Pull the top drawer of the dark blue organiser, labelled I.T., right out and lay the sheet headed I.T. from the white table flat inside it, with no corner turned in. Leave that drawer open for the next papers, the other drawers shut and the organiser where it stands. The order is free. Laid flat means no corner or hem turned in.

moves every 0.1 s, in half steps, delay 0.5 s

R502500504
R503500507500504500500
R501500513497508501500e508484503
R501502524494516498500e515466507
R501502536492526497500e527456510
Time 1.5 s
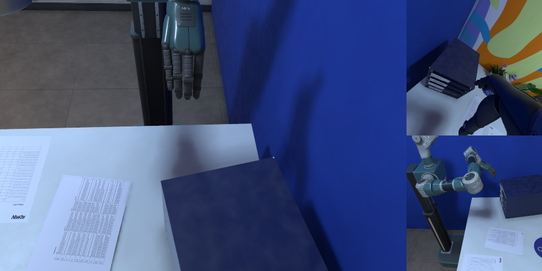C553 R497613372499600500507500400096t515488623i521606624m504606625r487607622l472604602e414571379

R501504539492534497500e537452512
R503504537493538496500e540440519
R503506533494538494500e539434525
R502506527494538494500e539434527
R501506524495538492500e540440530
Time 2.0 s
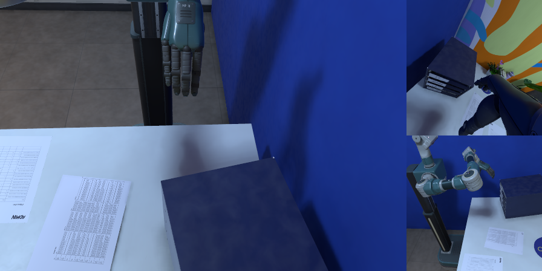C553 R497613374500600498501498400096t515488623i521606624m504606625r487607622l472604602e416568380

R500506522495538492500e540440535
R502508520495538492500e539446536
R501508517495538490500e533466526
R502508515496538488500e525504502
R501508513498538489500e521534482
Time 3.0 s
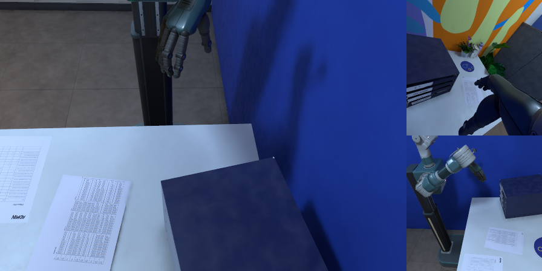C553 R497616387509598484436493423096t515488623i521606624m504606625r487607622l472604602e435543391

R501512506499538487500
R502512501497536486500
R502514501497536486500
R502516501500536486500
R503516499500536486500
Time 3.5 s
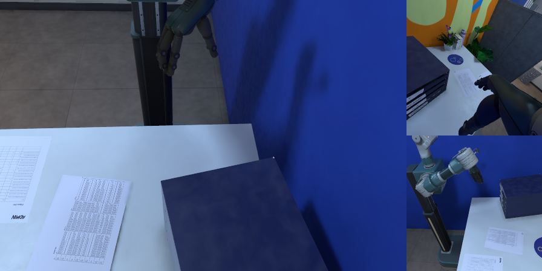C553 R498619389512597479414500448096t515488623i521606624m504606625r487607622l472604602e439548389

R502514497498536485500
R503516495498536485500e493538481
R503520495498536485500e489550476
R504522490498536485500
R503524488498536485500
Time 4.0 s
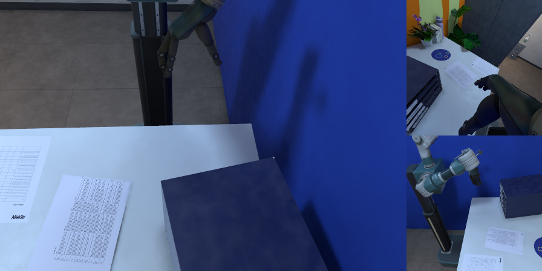C553 R498622388517595473403511479096t515488623i521606624m504606625r487607622l472604602e441552388

R505526484495536485500e491530487
R506532480495536485500e490552482
R505536473492536486500e492554483
R506546464489534488500e495560485
R510556454485534490500e503566488
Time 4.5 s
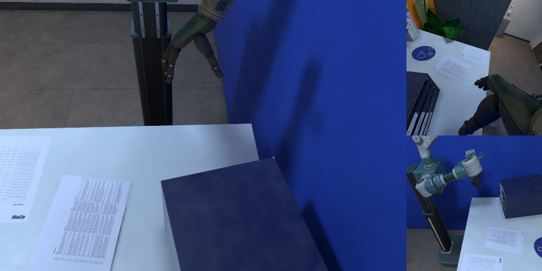C553 R499627385519592465404524510096t515488623i521606624m504606625r487607622l472604602e439560384

R514570448483532494500e515584491
R517578440479530499500e524586496
R516580441478530498500
R516574449478530493500
R511560464481526488500e502574504
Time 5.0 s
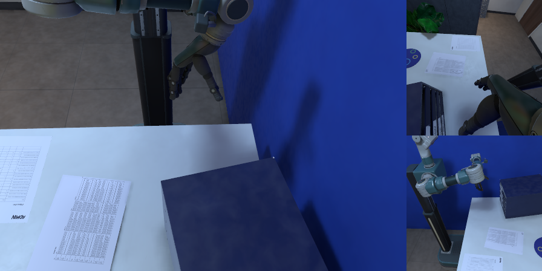C553 R500637378517586453415537537096t515488623i521606624m504606625r487607622l472604602e437571380

R508542477488520485500e489574502
R503526488494514487500e489556502
R503510492495510490500e492530502
R502506501e494518501
Re497508501
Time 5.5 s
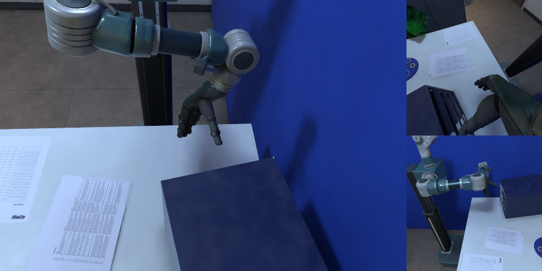C553 R504656362505576435429549551096t515488623i521606624m504606625r487607622l472604602e443589380

R501500503
hold
hold
hold
hold
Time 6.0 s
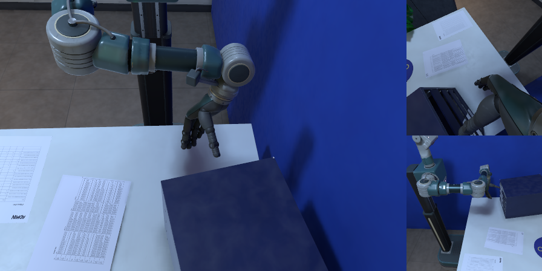C553 R504661359505572431439557556096t515488623i521606624m504606625r487607622l472604602e441602380

R501498503
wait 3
R499500502
R501504498
R500506496
R500506493
R500506493
R501506491
R503506492
R500506493
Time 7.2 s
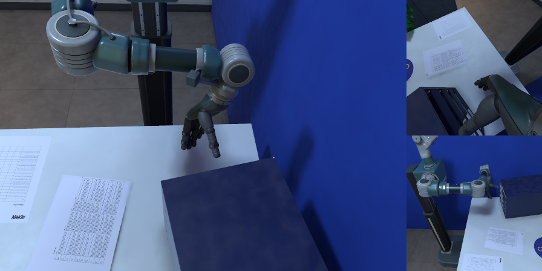C553 R504661359505572431439557555096t515488623i521606624m504606625r487607622l472604602e441602380

R500508493498502499500
R500506493
R502506494
R502506494
R503506492
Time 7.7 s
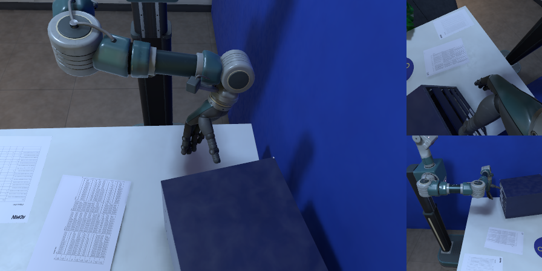C553 R504663356505573431439557555096t515488623i521606624m504606625r487607622l472604602e441603380

R503504492
R503506492
R500506493
R501506491
R501504491
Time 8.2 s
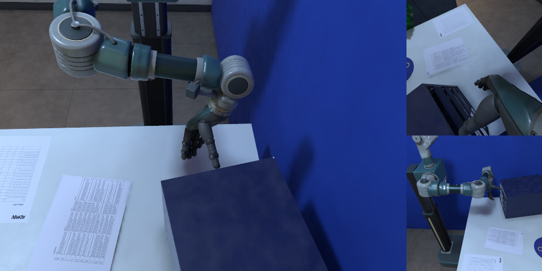C553 R504665354505572431440557556096t515488623i521606624m504606625r487607622l472604602e441603381

R503504492
R504506493
R503506492
R503504492e507516504
R503504492e504518505
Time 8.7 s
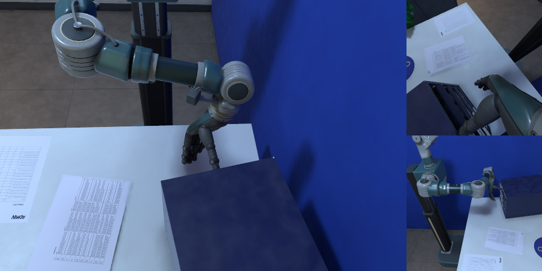C553 R505667352505572431440557556096t515489623i521606624m504606625r487607622l472604602e442604381

R504504490e506520506
R505504492
R503504492
R503502492t501497499
hold
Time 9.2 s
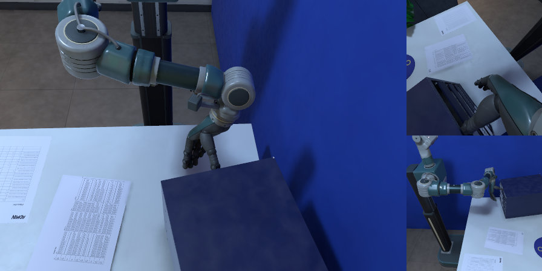C553 R505668349504572431440557556096t515489623i521606624m504606625r487607622l472604602e443605382

Rt502496499
Rt502494498
hold
R502500501506500502500t503495498
R501504503514500504500
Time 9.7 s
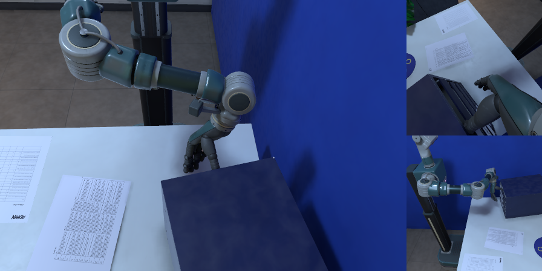C553 R506670347505572431440557556096t514491624i521606624m504606625r487607622l472604602e444608382

R498506506520500506500t502497499
R499506509520500506500t501500500
R496502517520500506500t499502501
R495498527520500506500t498504502
R490494539523498505500t496507502
R487488551529498507500t495509503
R485484561533496507500t495509503e496488495
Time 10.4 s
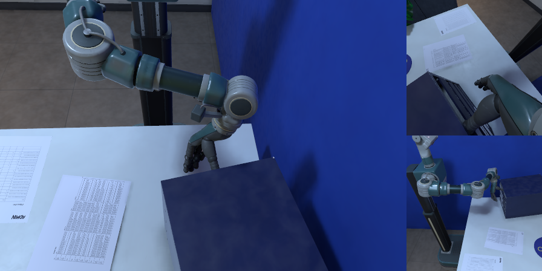C553 R506671347503577437438551560096t517484621i521606624m504606625r487607622l472604602e446608383

R483482568535496508500t495508502e494482494
R480484573531496508500t495508502e488482492
R476492582523496505500e477496492
R473498592513496501500t496507502
R470500599507494500500t495507501
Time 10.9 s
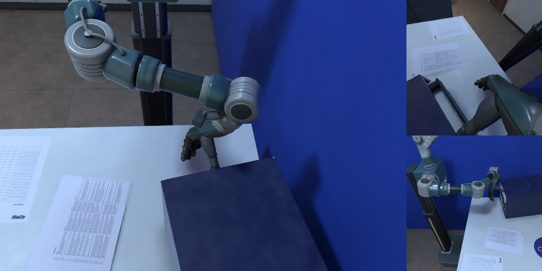C553 R504670354499588453436535568096t518484622i521606624m504606625r487607622l472604602e447608383

R471500602507494497500t495506501
R472498601511494498500t497505501e470502495
R473494599521494501500t498503501e479474492
R472488596530492505500t499503501e492456490
R473486594532494506500t499503501e493468493
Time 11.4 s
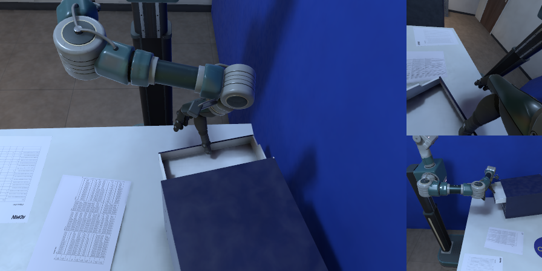C553 R499667371496596473433517572096t515488623i521606624m504606625r487607622l472604602e441606381

R474488593527496503500
R476494582518496502500t498503501
R482496566
R489498547t499503501
R492500531
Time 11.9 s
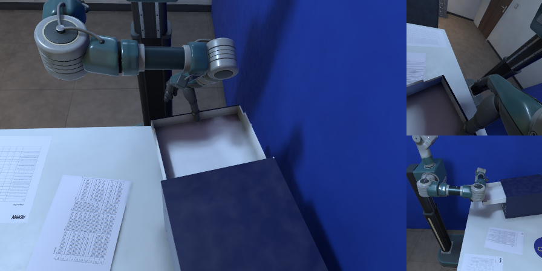C553 R491666399498599487429507570096t514489623i521606624m504606625r487607622l472604602e434603379

R496500517
Rt497507502
hold
Rt496510503
hold
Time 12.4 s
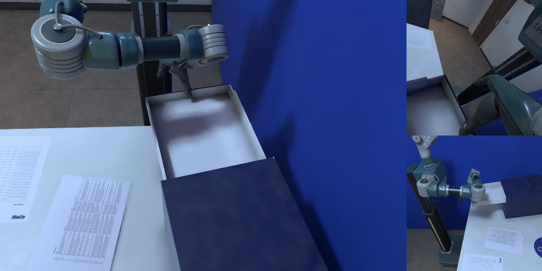C553 R486664418496600500427497569096t514488623i521606624m504606625r487607622l472604602e433604379

R501492498t497506502i500494501m500494500r500494500l500496502
R504482490t498505502i500489501m500488500r500488500l500491504
R499470483498490499500t498504501i500488501m500488500r500488500e499468494
R491462477498478496500i500488500m500488500r500488500e498444492
R481462474498470492500t499508502i500496500m500497500r500494500l501495503e488442492
R471468467498466489500t500523504i500491500m500495500r500494500l501493503e469442492
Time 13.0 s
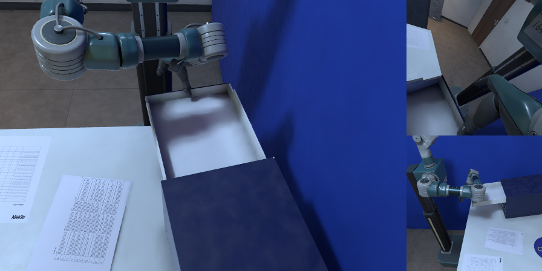C553 R485664419496600501428497569096t517483622i521606624m504606625r487607622l472604602e433604379

R461478464495464485500t500509501i500498500m500496500r500497500e455440493
R455486459492464483500t500508499i500498500l500497501e443444497
R452492456491466480500t500503498
R450498452490468482500t500507501i500494500m500496500
R448502448488468481500t501524499i500486499m500492499
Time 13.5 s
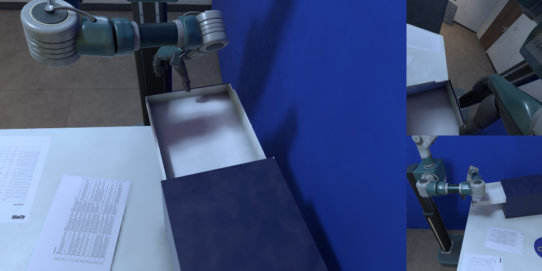C553 R483656414500600500418500557083t515492624i521589626m504591625r488590622l472594607e432595378

R446510447488468481500t500503500i500499500m500499500
R445514444486468481500t500495499i500507500m500503500
R443516440485468483500
R443520437484468485500
R442524435482468487500m500501500
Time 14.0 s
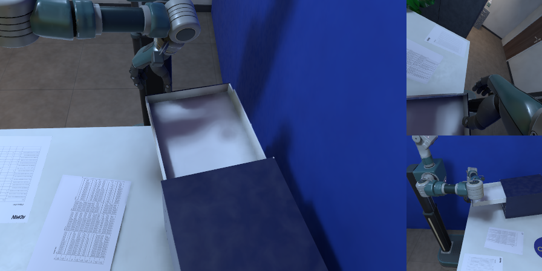C553 R472653401517599496406517529061t515508625i521583626m504585625r488587622l472589609e416584377

R443528433481466488500
R442530430482466491500
R443534429483466494500
R445536427481466497500
R448540429480466502500
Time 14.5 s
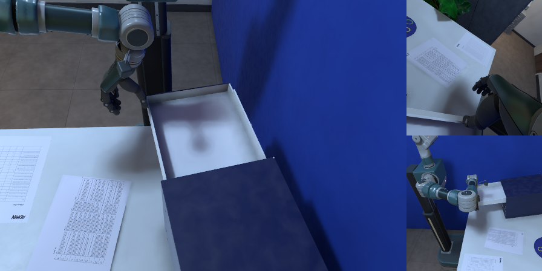C553 R457658385534594492406534498063t515508625i521586626m504586625r488587622l472589609e390584383

R450540430482466505500
R455542433483466508500
R462542436485466512500
R468544442488466516500
R473542445489468517500
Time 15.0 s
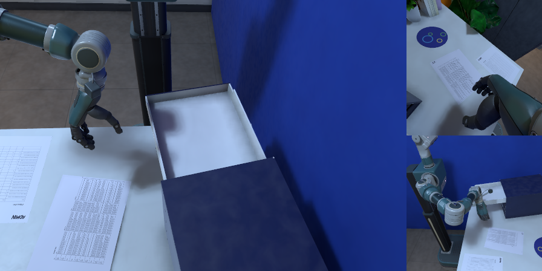C553 R442666366543590490414537464064t515508625i521586626m504586625r488587622l472589609e369587395

R478542453490468520500
R482542458492468521500
R487542461493468522500
R489544465496468521500e526506478
R492546471496468521500
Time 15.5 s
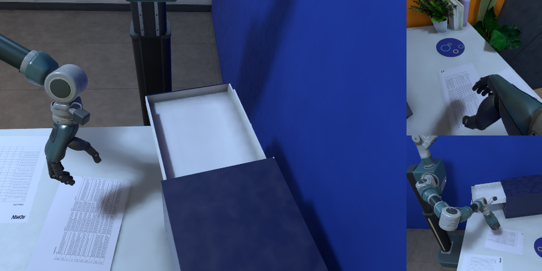C553 R431678350537593492427523435064t515508625i521586626m504586625r488587622l472589609e364590400

R496546473496468521500
R498548477498468522500e519534488
R500550481499468521500e522534488
R501554487501466517500e521534490
R503556488502466515500e519534493
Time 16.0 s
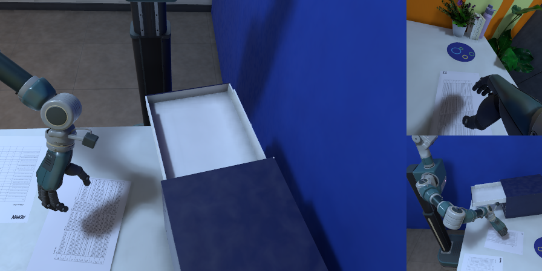C553 R426689339521598496447508416064t515508625i521586626m504586625r488587622l472589609e368593396

R503554492501468513500e513540499
R502548497500474507500e506542506
R503536499498480503500e503536507
R502524501497486501500
R503512502
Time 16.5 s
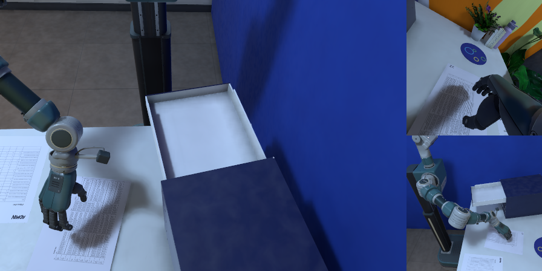C553 R425703334505600499474501403064t515508625i521586626m504586625r488587622l472589609e374599393

R502504504500498500500
R503500502
hold
hold
hold
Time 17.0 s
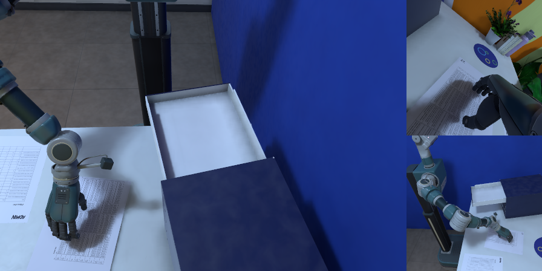C553 R425713333500600500493500400064t515508625i521586626m504586625r488587622l472589609e376608393

hold
R503496502
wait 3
R503502502
R511508502
R515516502
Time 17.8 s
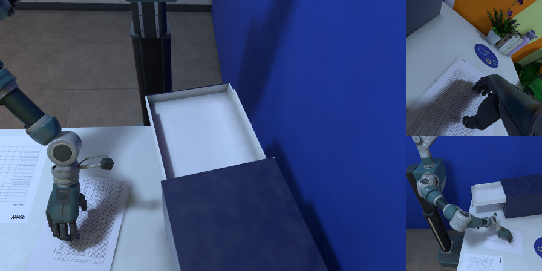C553 R425713333500600500493500400064t515508625i521586626m504586625r488587622l472589609e376608393

R515518502
R509518501
R506516502
R502514504
R501508503
R501508503
